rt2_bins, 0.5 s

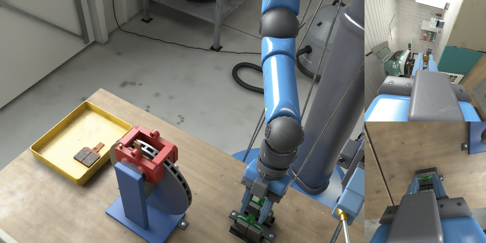R 471 238 887, 31 14 -94, 40 -91 0, 37. L 514 431 1227, 93 37 0, 0 0 -100, 14. Base. Camera 860 550 1727, -35 -57 -74, -85 52 0

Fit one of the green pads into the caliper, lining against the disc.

0 132 129 119 126 129 128 254 128 128 128 128 128 128 254 128 128 128
